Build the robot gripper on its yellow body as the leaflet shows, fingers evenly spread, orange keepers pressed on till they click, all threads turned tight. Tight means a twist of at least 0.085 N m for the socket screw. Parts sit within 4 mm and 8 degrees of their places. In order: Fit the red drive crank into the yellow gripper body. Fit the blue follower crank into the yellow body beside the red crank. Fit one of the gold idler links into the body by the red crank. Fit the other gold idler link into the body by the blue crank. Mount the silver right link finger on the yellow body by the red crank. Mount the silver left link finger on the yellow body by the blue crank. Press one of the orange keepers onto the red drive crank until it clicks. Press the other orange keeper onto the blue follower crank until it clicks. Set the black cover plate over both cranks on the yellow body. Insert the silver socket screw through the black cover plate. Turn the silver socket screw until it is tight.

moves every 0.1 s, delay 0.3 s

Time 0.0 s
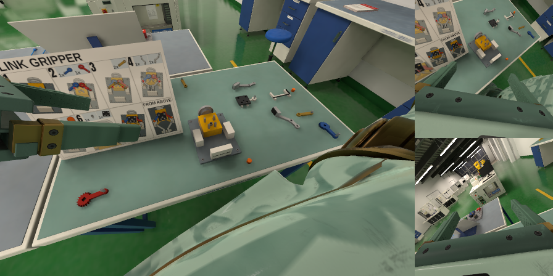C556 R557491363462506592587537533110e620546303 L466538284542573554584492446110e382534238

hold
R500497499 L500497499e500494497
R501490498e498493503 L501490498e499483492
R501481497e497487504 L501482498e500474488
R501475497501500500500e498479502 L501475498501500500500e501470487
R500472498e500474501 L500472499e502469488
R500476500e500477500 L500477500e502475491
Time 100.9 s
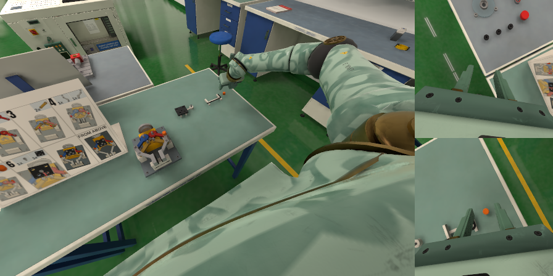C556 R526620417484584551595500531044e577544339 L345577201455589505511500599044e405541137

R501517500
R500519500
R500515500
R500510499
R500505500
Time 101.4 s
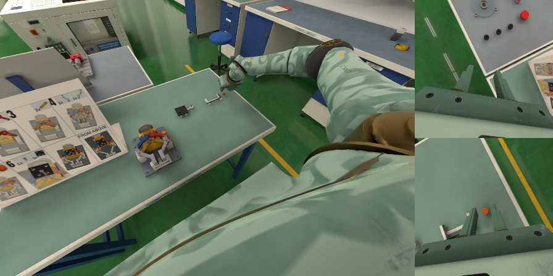C556 R526624417483584551595501531028e576547339 L345577202455589505511500599044e405541137

hold
hold
R500499500500500500472
hold
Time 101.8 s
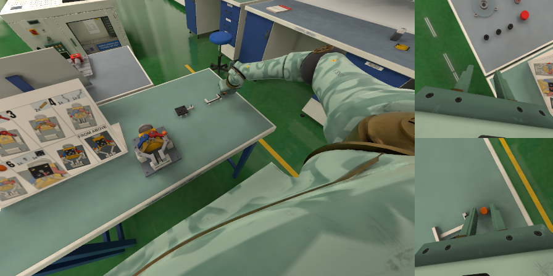C556 R526629417483584551595501531028e574549339 L345577202455589505511500599044e405541137

hold
hold
hold
hold
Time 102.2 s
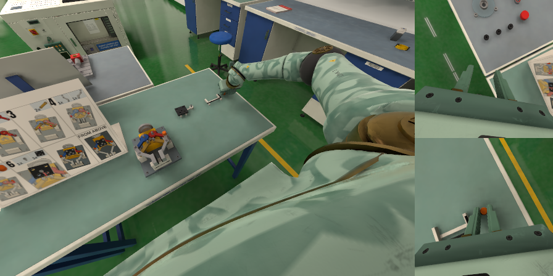C556 R526629417483584551595501531015e574549339 L345577202455589505511500599044e405541137

R501492499
R500483499
R500473499
R498464497500498500500
R491457490499496499500
R482455481498495498500e508474498
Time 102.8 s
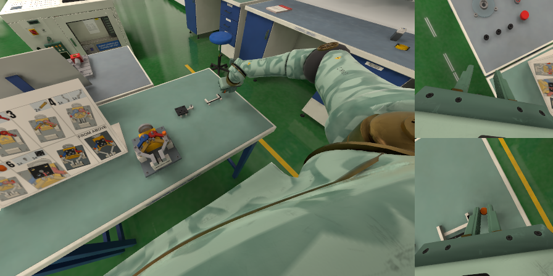C556 R526624417483584551595501531015e576547339 L345577201455589505511500599044e405541137

R473464471498493498500e504477499
R465475464498492498500
R462487461498492497500
R460494458498492497500
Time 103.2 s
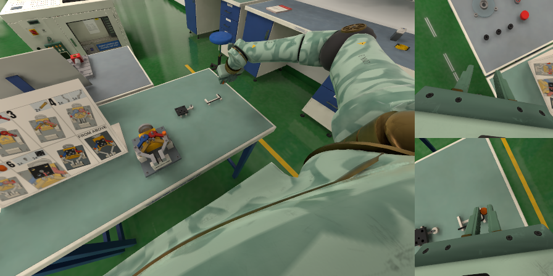C556 R520606411481585549593500537015e580539338 L345578202455589505511500599044e405541137

R459499457499491498500
R459500458499490498500
R460500458499490498500e477494506
R461500459499490498500e474493506
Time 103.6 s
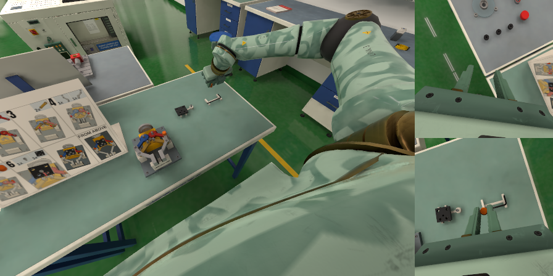C556 R503601394479587545588497548015e578533339 L345577202455589505511500599044e405541137

R461500458499489499500
R460499458499488501500
R460499458499489502500
R460500458499489502500
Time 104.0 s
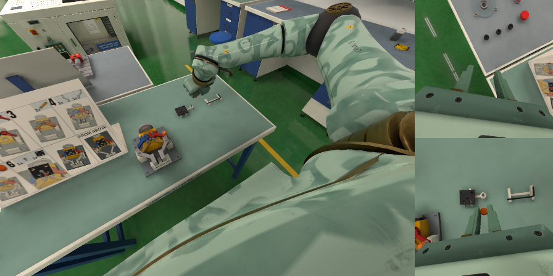C556 R485601376475588541579495561015e568531341 L345577202455589505511500599044e405541137

R460500458499489503500e469501501
R460500458499489503500e469501500
R461500459500489503500e469503499
R461500459500490503500e466504497
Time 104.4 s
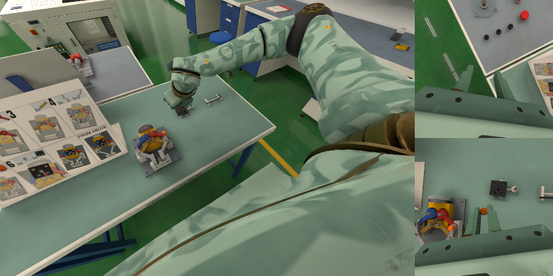C556 R467601357466588535568497573015e556532343 L345577202455589505511500599044e405541137

R461500458500491503500e462504494
R460501458501492503500
R460506459501493503500
R464510462501493502500
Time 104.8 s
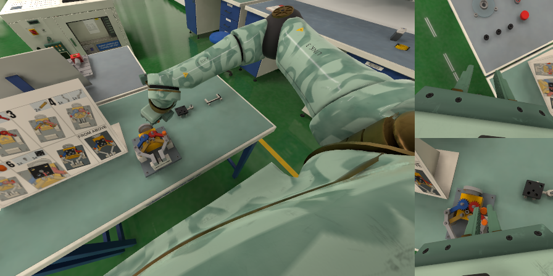C556 R450601339458586528556500583015e541533342 L345577201455589505511500599044e405541137

R474514472501495502500
R486516484500497501500
R495511494
hold
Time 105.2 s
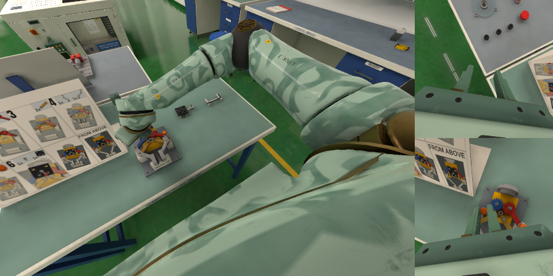C556 R433605322453584525547500588015e523537337 L345578202455589505511500599044e405541137

hold
hold
hold
R500500500
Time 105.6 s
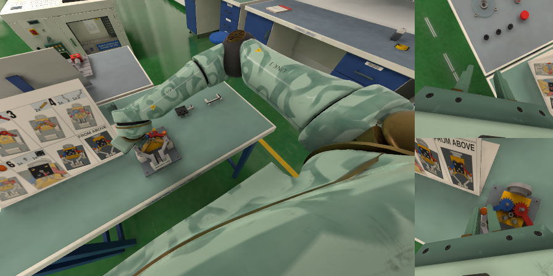C556 R431609320452584524545501589015e519540336 L345578202455589505511500599044e405541137

R500501500
R500505500501500500500
R501505500
R501503500
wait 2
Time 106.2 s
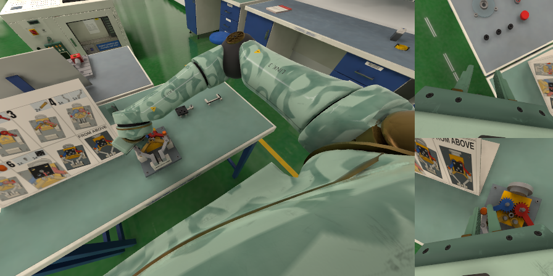C556 R430610320452584525545500589015e518541335 L345578202455589505511500599044e405541137

hold
R500501500
R500502500
R500503499
R500503499
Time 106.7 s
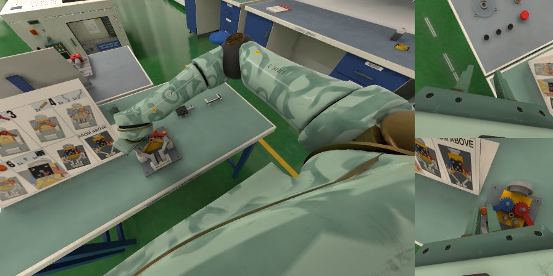C556 R431611320452584525545500589015e518542335 L345578202455589505511500599044e405541137

R500504500
R500504500
R501503500
R501503500
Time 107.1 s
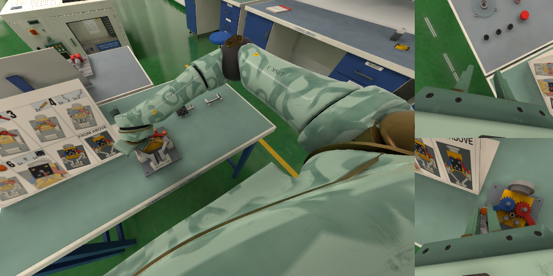C556 R430612320452584525545500589015e518542335 L345578202455589505511500599044e405541137

hold
hold
hold
R500504500
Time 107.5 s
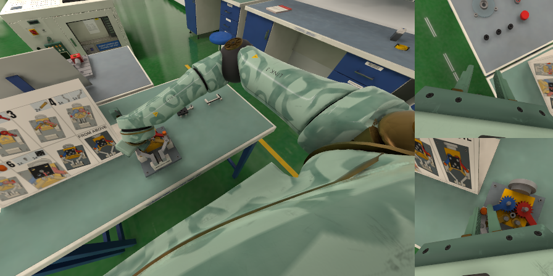C556 R431614320452584525545500589015e518544335 L345578202455589505511500599044e405541137

R500507500
R500509500
R500511500
R500510500499500499500
R500511500
hold
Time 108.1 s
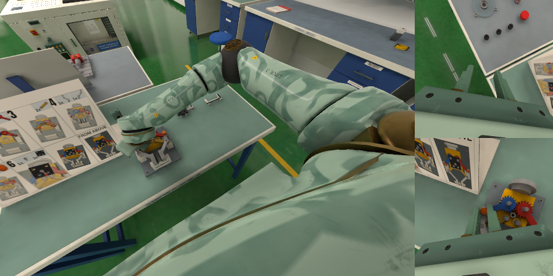C556 R430614320451583525545500589015e518545335 L345578202455589505511500599044e404541138

hold
R501506500e498499499
R501502500e499496500
R500499500e499496500
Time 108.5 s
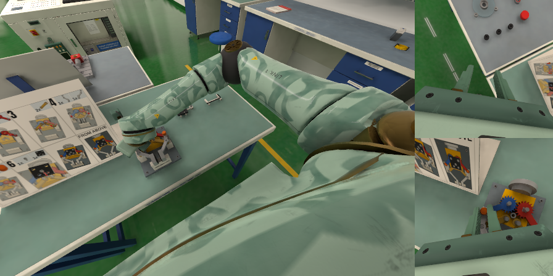C556 R430614320450583526545500589015e518545335 L345578202455589505511500599044e404541138

R500496500
hold
hold
hold
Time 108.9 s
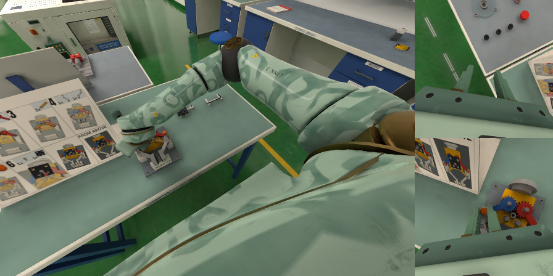C556 R431614320452584525545500589015e518543335 L345578202455589505511500599044e405541137

R501501500
R501503499500500500510
R501502500500500500509
hold
R500500500
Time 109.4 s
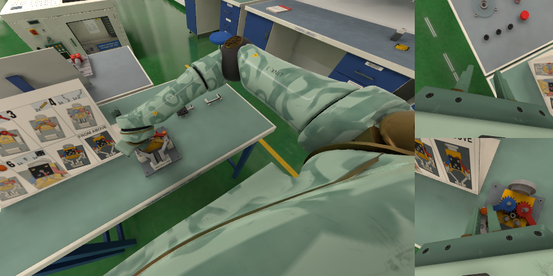C556 R430614320452584525545500589015e518543335 L345578202455589505511500599044e405541137

hold
hold
hold
hold
hold
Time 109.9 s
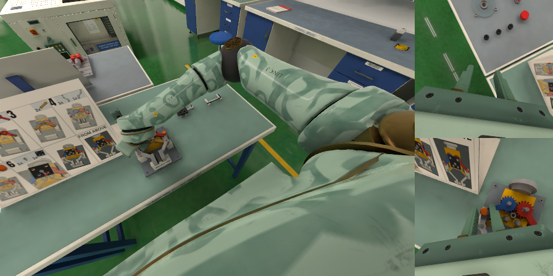C556 R430614320452584525545500589024e518543335 L345578202455589505511500599044e405541137

R501496500
R501491500
R500485500
R501482502
R507484511500502500500
R514488523499505499500
R522492537498509498500
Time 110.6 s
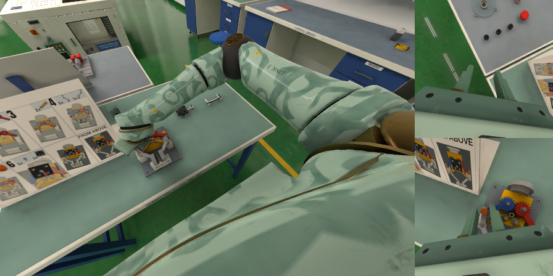C556 R431611320451584525545500589024e518541335 L345578202455589505511500599044e405541137

R528495548498512497540
R530498552497514497540e529494509
R531499552497515498540e527495507
R531500552498516499500
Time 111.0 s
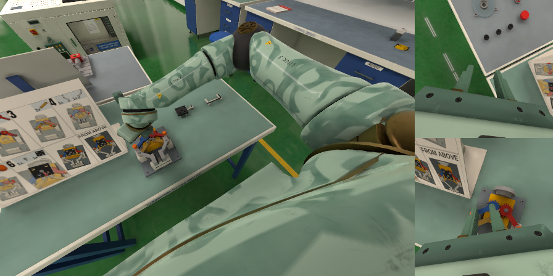C556 R436605330455585527552501585024e526537339 L345578202455589505511500599044e405541137

R531500552499517500500
R530503551501518500500
R529507551503517500500
R528517547503515500500
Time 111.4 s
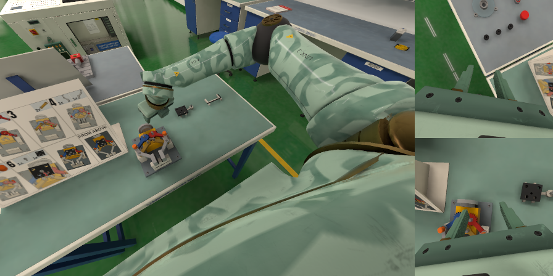C556 R450605353464587533570502572066e538536342 L345578202455589505511500599044e405541137

R525526542503513500500
R516529526503509500500
R507526512502505500500
R501514503501502500500
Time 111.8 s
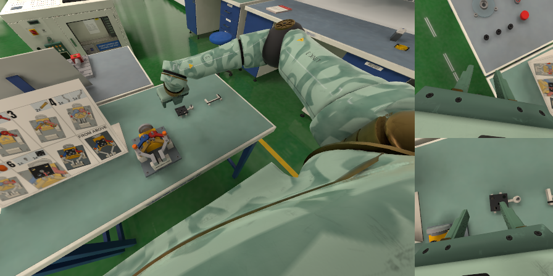C556 R463609375473586542586501552066e546539343 L345578202455589505511500599044e405541137

R500504500
hold
hold
R500509500500500500497e496502500
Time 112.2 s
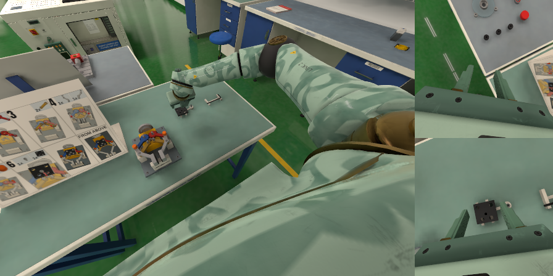C556 R468619382477585547590500544066e545545342 L345578202455589505511500599044e405541137

R499517500500499500500
R499519499
R500515499
R500509500
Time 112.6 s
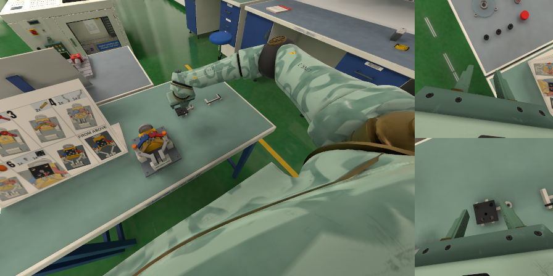C556 R468621382477585547590500544065e545546342 L345578202455589505511500599044e405541137

R500505500
hold
hold
hold
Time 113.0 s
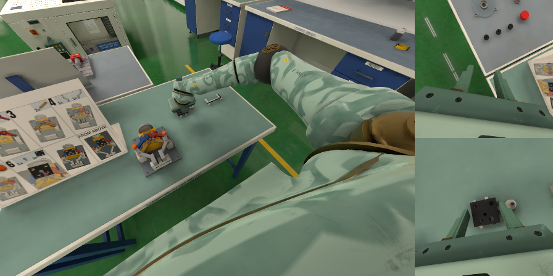C556 R467627382477585547590500544063e543550341 L345577202455589505511500599044e405541137

R501499500500500500460
R501500500500500500460
R500500500500500500460
R500500500500500500490
R500500500500500500490
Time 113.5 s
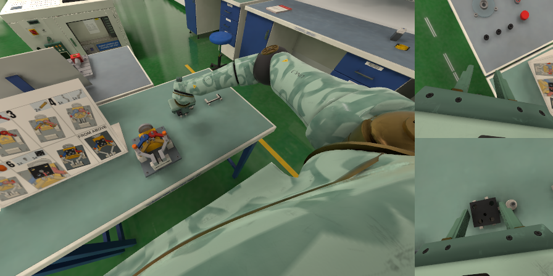C556 R467628382477585547590500544061e543550341 L345577201455589505511500599044e405541137

R500500500500500500490
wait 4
R501493500
R501484500
R500473499
R498465496
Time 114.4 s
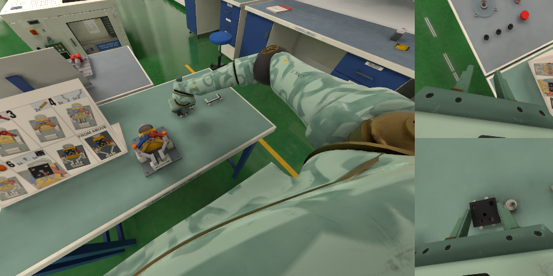C556 R467628382477585547590500544055e543550341 L345577201455589505511500599044e405541137

R494459488499499500500
R488458477498498501500
R482468466497497501500
R478479458497497502500e487485499
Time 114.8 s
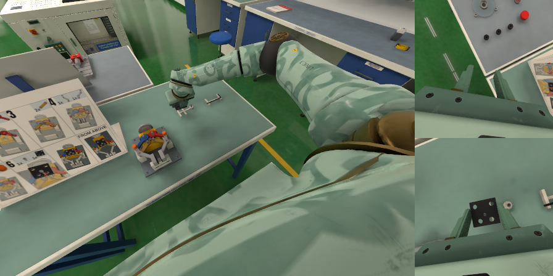C556 R466612380476585546589501545055e546541343 L345577201455589505511500599044e405541137

R476488454497497502500
R475494452498497501500
R475499452500498499500
R475503451503499498500
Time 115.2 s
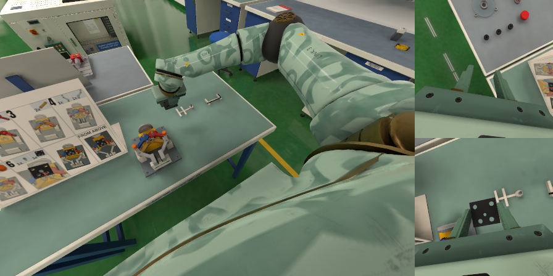C556 R458602365472586542587505548055e543535343 L345577201455589505511500599044e405541137

R475508452503499498500
R477513455503499499500
R484517469
R492518483500499500500
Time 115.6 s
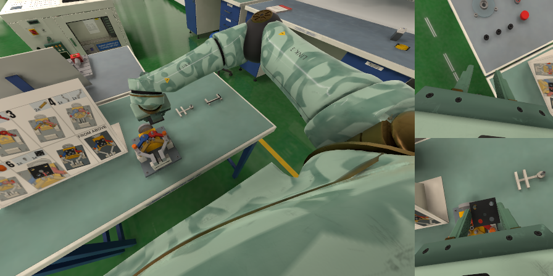C556 R447603344472586543586502551055e530534340 L345577201455589505511500599044e405541137

R497511493
hold
hold
hold
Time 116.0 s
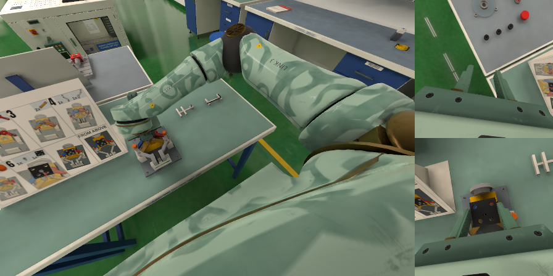C556 R441610332473586544586501552055e518538335 L345577201455589505511500599044e405541137

R501504501
R501507501
R501505500
hold
hold
